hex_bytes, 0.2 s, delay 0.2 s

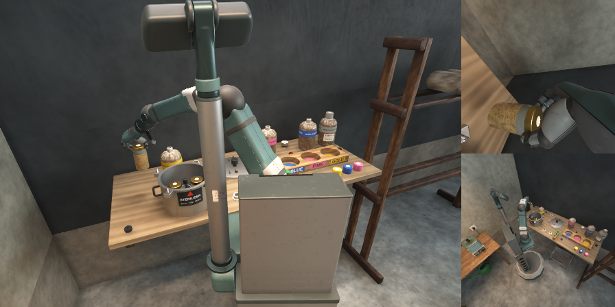R -426 482 1018, -4 82 57, -100 0 -7, 48, tips 16 12 124, 24 75 126, 7 76 125. Base. Camera 762, -2 46 89, 100 4 0

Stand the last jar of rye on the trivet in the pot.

7785E874D850808865A71800800800800800800800800800800800800
